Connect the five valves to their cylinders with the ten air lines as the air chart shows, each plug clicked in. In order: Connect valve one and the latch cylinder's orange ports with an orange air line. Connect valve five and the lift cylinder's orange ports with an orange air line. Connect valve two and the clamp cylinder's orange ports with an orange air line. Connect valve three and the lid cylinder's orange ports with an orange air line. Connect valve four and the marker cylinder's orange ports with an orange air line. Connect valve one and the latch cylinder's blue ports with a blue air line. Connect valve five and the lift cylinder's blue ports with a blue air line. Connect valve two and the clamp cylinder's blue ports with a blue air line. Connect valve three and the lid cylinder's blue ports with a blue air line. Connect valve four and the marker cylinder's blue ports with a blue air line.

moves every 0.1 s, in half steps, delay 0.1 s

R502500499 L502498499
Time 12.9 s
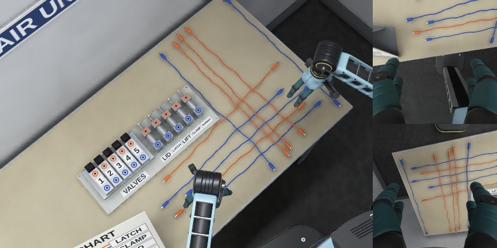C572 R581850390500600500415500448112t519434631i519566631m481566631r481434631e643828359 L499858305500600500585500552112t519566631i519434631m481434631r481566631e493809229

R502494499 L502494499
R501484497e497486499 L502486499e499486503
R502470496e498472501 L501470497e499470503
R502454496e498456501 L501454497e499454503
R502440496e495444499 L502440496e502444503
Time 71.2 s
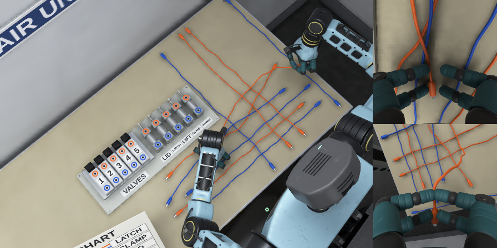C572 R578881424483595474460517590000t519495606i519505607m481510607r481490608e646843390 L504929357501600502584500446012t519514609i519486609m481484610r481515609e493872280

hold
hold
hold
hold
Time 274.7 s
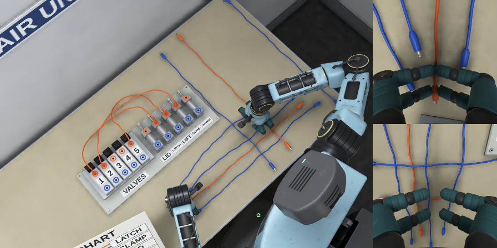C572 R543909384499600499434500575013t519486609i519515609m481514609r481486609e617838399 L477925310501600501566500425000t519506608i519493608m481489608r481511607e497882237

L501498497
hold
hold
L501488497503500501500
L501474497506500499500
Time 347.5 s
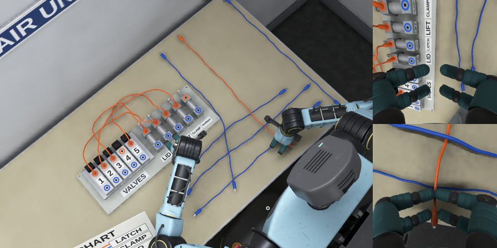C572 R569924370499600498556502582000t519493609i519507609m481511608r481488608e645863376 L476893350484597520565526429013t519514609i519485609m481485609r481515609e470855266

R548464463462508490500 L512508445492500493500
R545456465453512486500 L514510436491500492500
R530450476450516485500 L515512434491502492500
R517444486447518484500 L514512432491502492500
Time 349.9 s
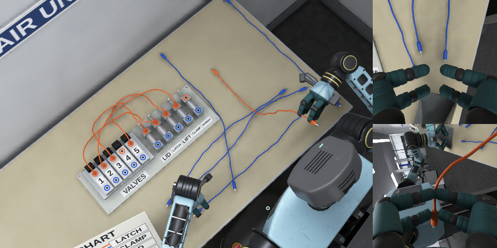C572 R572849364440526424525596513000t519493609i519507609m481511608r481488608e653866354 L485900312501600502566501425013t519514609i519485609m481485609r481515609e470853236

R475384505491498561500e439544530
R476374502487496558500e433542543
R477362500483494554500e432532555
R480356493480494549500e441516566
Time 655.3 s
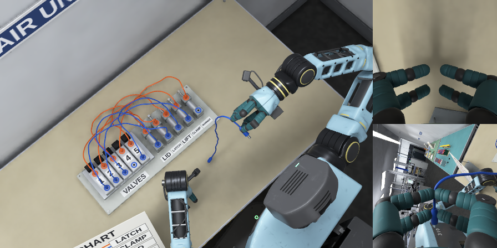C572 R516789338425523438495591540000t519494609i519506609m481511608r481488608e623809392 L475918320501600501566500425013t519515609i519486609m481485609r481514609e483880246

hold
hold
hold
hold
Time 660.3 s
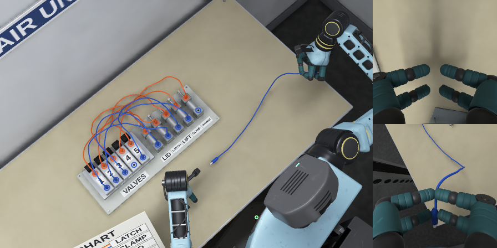C572 R583868411474590466476528593000t519494608i519506608m481511608r481488608e643837371 L475918320501600501566500425013t519515609i519486609m481485609r481514609e483880246

R534560543520476495500
R523540528517484497500
R513522515511490498500
hold
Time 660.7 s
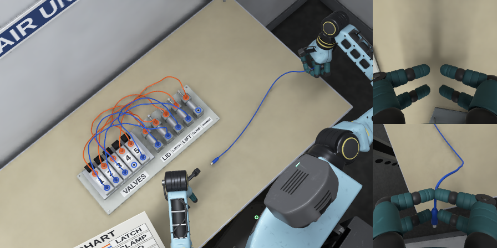C572 R589880420482594472462519590000t519494608i519506608m481511608r481488608e643837372 L475918320501600501566500425013t519515609i519486609m481485609r481514609e483880246

hold
hold
hold
hold
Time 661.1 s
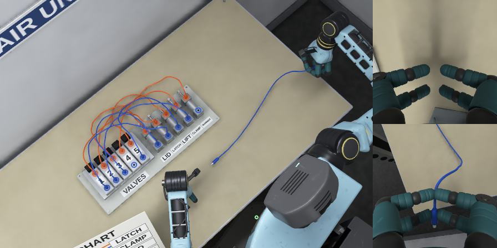C572 R590881421483595474460517590000t519494608i519506608m481511608r481488608e643837372 L475918320501600501566500425013t519515609i519486609m481485609r481514609e483880246

hold
hold
Le467482496
L500498500e437462490
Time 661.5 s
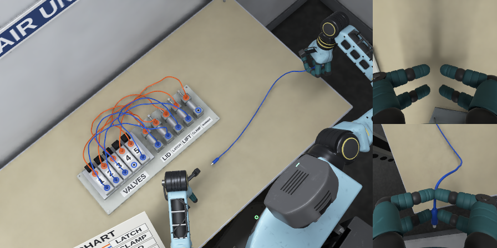C572 R590881421483595474460517590000t519494608i519506608m481511608r481488608e643837372 L475918320501600501566500425013t519515609i519486609m481485609r481514609e483880246

Le415444489
R498498497 Le412432491
L499500494e414426494
Le422424501
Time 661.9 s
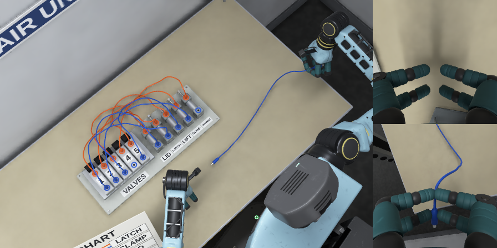C572 R590881421483595474460517590000t519494608i519506608m481511608r481488608e643837372 L475917321500600501566501425013t519515609i519486609m481485609r481514609e472873244

L507498500e448444509
L517498513e475470521
L539498535501498497500
L558500557
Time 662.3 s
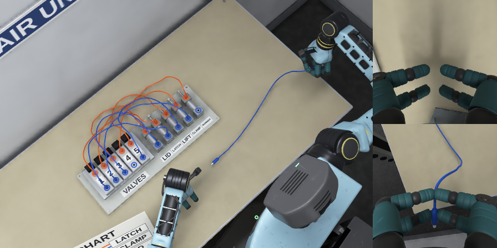C572 R590881421483595474460517590000t519494608i519506608m481511608r481488608e643837372 L476917321500600501566501425013t519515609i519486609m481485609r481514609e462863246

L581502580502496499500
L598508598500496500500
L608516608502494499500
L612522611
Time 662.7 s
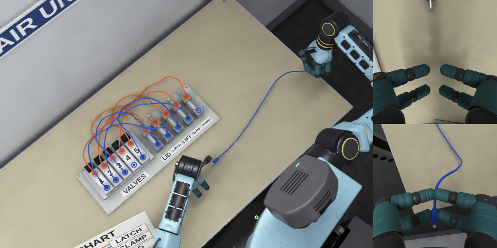C572 R590881421483595474460517590000t519494608i519506608m481511608r481488608e643837372 L488918333501600500567500426013t519515609i519486609m481485609r481514609e467866259

L604524601503496501500
L592526588503496501500
L569522564
L548516544e540490546
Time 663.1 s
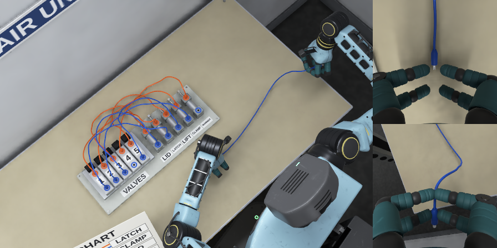C572 R590881421483595474460517590000t519494608i519506608m481511608r481488608e643838372 L505922351501600500569499428013t519515609i519486609m481485609r481514609e481867277

L526508522
L510504510
hold
hold
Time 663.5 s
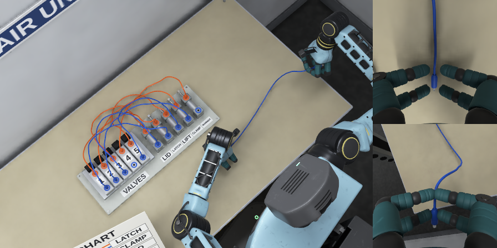C572 R590881421483595474460517590000t519494608i519506608m481511608r481488608e643838372 L511925357501600501570500428013t519515609i519486609m481485609r481514609e486866283

hold
L502506499
L505514501502500499500
L505522501
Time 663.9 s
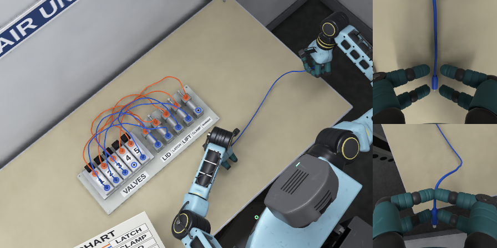C572 R590881421483595474460517590000t519494608i519506608m481511608r481488608e643838372 L511925357501600501570500428013t519515609i519486609m481485609r481514609e486866283

L503524501
L501522497
L501520497
L500518496
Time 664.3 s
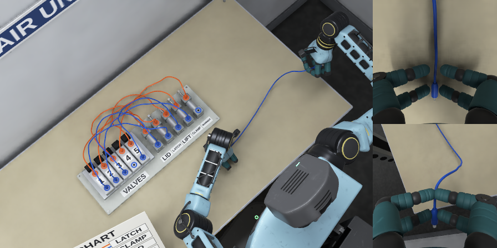C572 R590881421483595474460517590000t519494608i519506608m481511608r481488608e643838372 L512929357502600501570500428013t519515609i519486609m481485609r481514609e487866284

L502514496
L503510494
L505510493
Lm500500501r500501501
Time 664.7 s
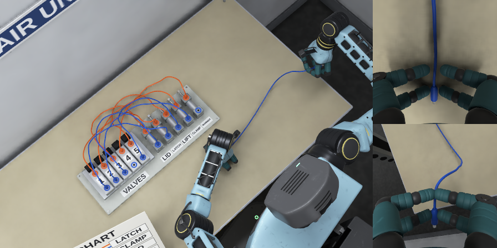C572 R590881421483595474460517590000t519494608i519506608m481511608r481488608e643838372 L512931357501600502570500428012t519514609i519486609m481485608r481514608e488867284

hold
Lr500502502
Lt500501501m500501502
hold
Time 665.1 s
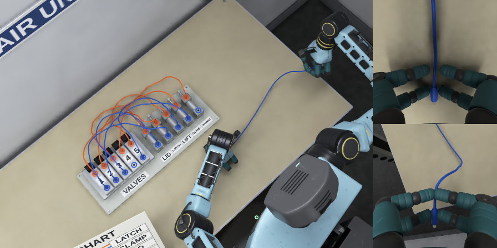C572 R590881421483595474460517590000t519494608i519506608m481511608r481488608e643838372 L512931357501600502570500428012t519514608i519486608m481485608r481513608e488867283

Lm500501503r500503503
Li500499501m500500503
hold
L503508494t500496501i500504501m500504502r500497502
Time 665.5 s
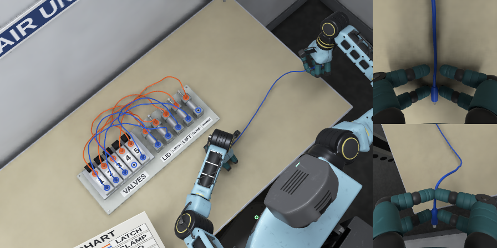C572 R590881421483595474460517590000t519494608i519506608m481511608r481488608e643838372 L512931357501600502570500428012t519514609i519486609m481486608r481513608e488867283

hold
Lt500495500i500505500m500502501r500496501
Lt500495500i500505500m500498501r500501501
Lt500495500i500505500
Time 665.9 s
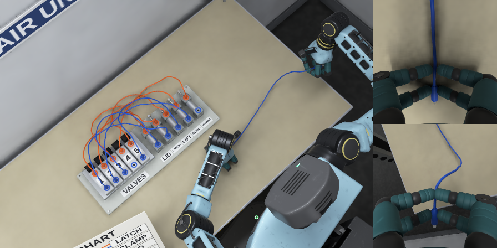C572 R590881421483595474460517590000t519494608i519506608m481511608r481488608e643838372 L512931357501600502570500428003t519509609i519490609m481488608r481511608e488867283

Lt500495500i500505500r500502501
Lt500495500i500505500
Lt500499500i500501500m500500501r500500501
Lt500498498i500504498m500503499r500497499
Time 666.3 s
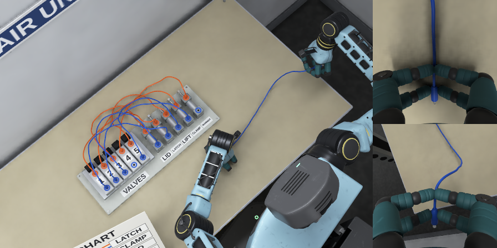C572 R590881421483595474460517590000t519494608i519506608m481511608r481488608e643838372 L512931357502600502570500428000t519506610i519492609m481487608r481512608e488867283

Lt500497497i500506496m500505497r500495497
Lm500505498r500495498
L501506497
L500504496
L500500496
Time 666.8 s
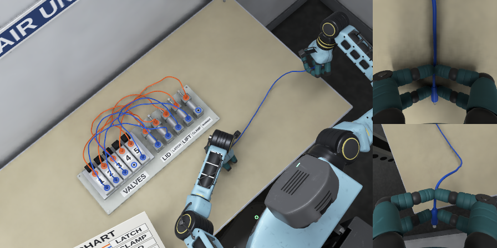C572 R590881421483595474460517590000t519494608i519506608m481511608r481488608e643838372 L512931357501600502570500428000t519506609i519492608m481488607r481511607e488867283

L500496496
L500490496i500505497
L501484497
L501478497
L501474497
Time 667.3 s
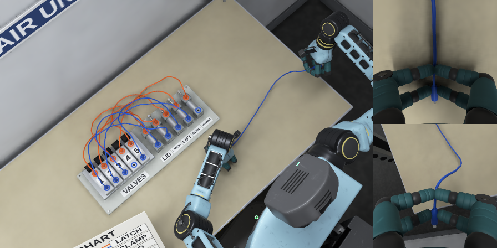C572 R590881421483595474460517590000t519494608i519506608m481511608r481488608e643838372 L512930357502600502570500428000t519506609i519492609m481488608r481511608e487867283

L501474497
L501476497
hold
hold
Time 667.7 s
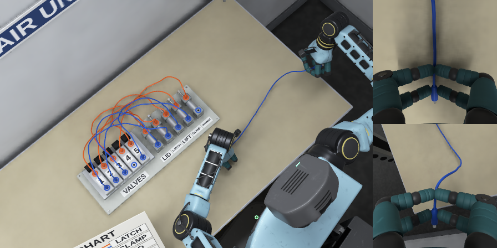C572 R590881421483595474460517590000t519494608i519506608m481511608r481488608e643838372 L512926357502600502570500428000t519506609i519492609m481488608r481511608e487866283

hold
hold
R501488497500502500500 L501490502501498497500
R498478497502504503500 L501478509503494494500
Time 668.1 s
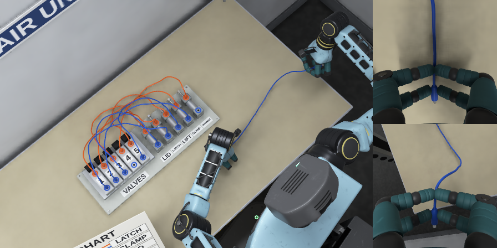C572 R590881421483595474460517590000t519494608i519506608m481511608r481488608e643838372 L512925357502600502570500428000t519506609i519492609m481488608r481511608e486866283

R494460494504508511500 L502458520508486486500
R491450489507510521500 L503440529511480480500
R487458485511512531500 L503424533516476475500
R485472486515516538500 L502416536516474472500
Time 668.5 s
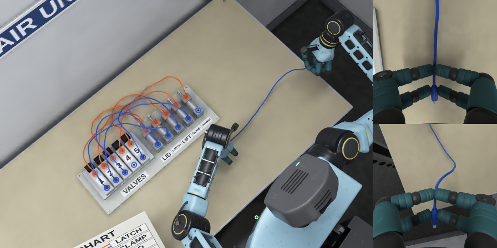C572 R589875421475594478463512592000t519494608i519506608m481511608r481488608e643839370 L513918361510599506575497434000t519506609i519492609m481488608r481511608e486866283

R482488485518520540500t500501499i500499499m500499499r500502499 L502412536515474470500
R480498489520524539500e510552430 L499410535515476470500e489486504
R475502489521526536500i500499499 L498410533515478470500
R472502491523530535500m500498499 L496410530515478470500
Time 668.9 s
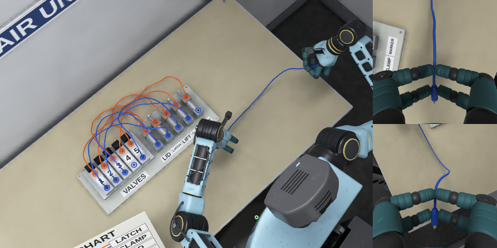C572 R585873419453588491473495596000t519494609i519507609m481511608r481488608e645848361 L513904367524596517583489445000t519506609i519492609m481488608r481511608e484864283

R468496493523532533500 L494410529517478469500
R461490497522534531500t500501499 L492408530517478469500
R449484499521534532500i500499499 L487406530519478468500
R432480502517532534500 L484404532521476467500
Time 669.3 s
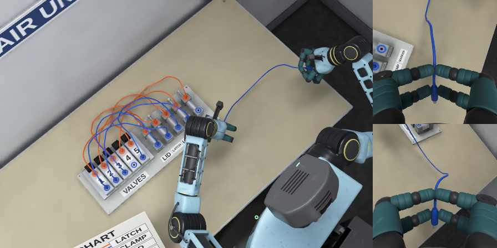C572 R579872419439578512493479598000t519494608i519507609m481511608r481488608e645856349 L512889373537588529586479454000t519506609i519492609m481488608r481511608e483863284

R413478501511530535500 L477406532523476464500
R399476500503526537500 L470410531523474464500
R384476500498520540500 L461418532526474464500
R376478497492514542500e467530523 L452428532527472466500
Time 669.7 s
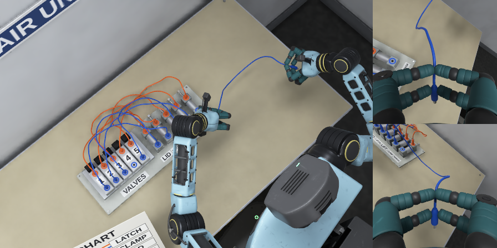C572 R565869420428564527514475596000t519494608i519507608m481511608r481488608e641863344 L509873379548575545587467463000t519506609i519492609m481488608r481511608e482863284

R369480497485510543500 L440442532528470468500
R369484497481506543500 L431452533527468471500
R367486498477504543500 L421464531526468473500
R368486502473502541500 L413472529527466475500
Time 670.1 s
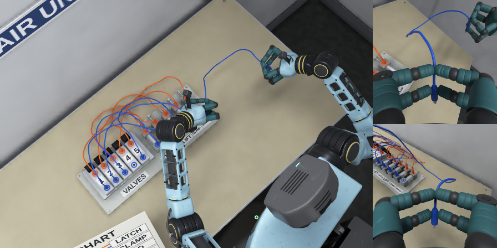C572 R546866421418550528523485596000t519494608i519507608m481511608r481488608e635868350 L501864384551560561585457470000t519506609i519492609m481488608r481511608e482864282

R364484504465500536500 L408484525527466480500
R363482507462498531500 L402492522528464484500
R362484508459496521500 L402498517526464490500
R363486507456492512500 L402504515524466493500
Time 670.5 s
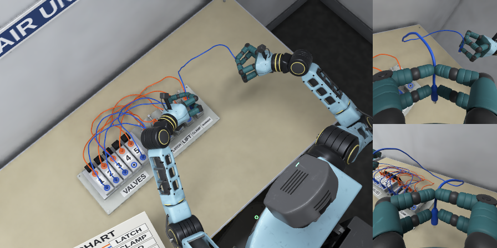C572 R521863422408534519525511596000t519494608i519507608m481511608r481488608e624872360 L484860390544542580584450481000t519506609i519492609m481488608r481511608e482866280

R367492501456486500500 L407508512520468498500
R372502490458482494500 L414510508519470501500
R386528471469478495500 L422512505516472504500
R403554452478476499500 L429512504515474510500
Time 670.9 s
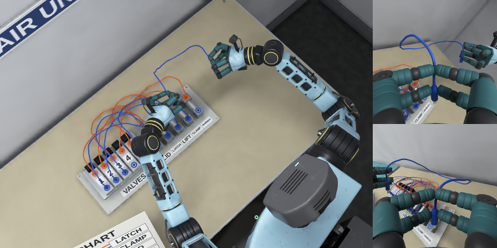C572 R498862422407536503517535592000t519494608i519507608m481511608r481488608e609870375 L468861393529532590586449490000t519506609i519492609m481488608r481511608e483868278

R433578435487478501500i500497498m500497498 L433522504514474517500
R458590427494482501500t500503499i500496498m500496498r500504498 L439532503514474524500
R473588437507494505500i500495498 L447538496518474531500
R477576451521506509500i500496498m500496498 L455536489520476535500
